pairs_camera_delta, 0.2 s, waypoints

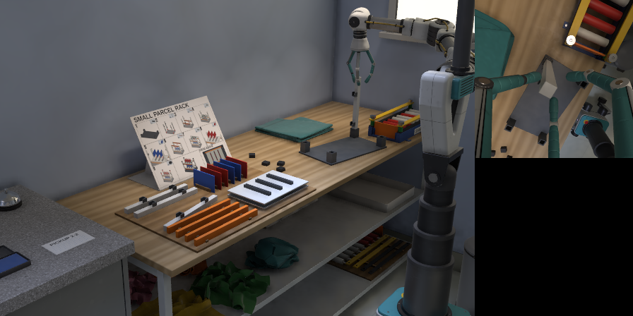R 559 -350 2782, 8 92 39, 63 26 -73, 45, tips 0 -29 200, 25 14 199, -25 14 199. Base. Camera 945, 0 -93 -36

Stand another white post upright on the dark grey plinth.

position x=+0 y=+0 z=+0 rotation rx=+0.0 ry=+0.3 rz=+0.1 grip=+1 thumb thumb_x=+0 thumb_y=+0 thumb_z=+0 index index_x=-2 index_y=+0 index_z=+0 middle middle_x=+0 middle_y=+0 middle_z=+0 | base forward=+0 left=+0 turn_left=+0.0
